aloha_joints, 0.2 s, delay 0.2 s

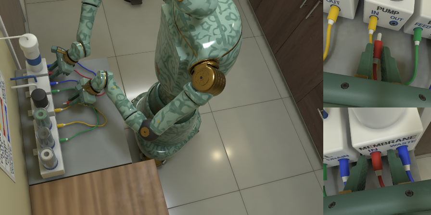R joints 82 24 -114 83 41 -60 -66, 620 -130 35, 70 1 -72, 0 -100 -2, 33. L joints 50 17 -70 95 32 -93 -81, 556 50 62, 71 0 -71, 1 -100 1, 14. Torso joints 341. Base. Camera 565 769 1511, -25 -37 -89, -95 27 15
[0.873, 0.304, -1.227, 1.657, 0.560, -1.627, -1.417, 0.12, 1.433, 0.416, -1.983, 1.448, 0.721, -1.046, -1.157, 0.30, 0.341, 0.000, 0.000, 0.000]

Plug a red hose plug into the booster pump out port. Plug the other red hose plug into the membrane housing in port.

[0.887, 0.280, -1.223, 1.634, 0.569, -1.632, -1.422, 0.00, 1.467, 0.428, -2.000, 1.489, 0.739, -1.060, -1.142, 0.30, 0.340, 0.000, 0.000, 0.000]
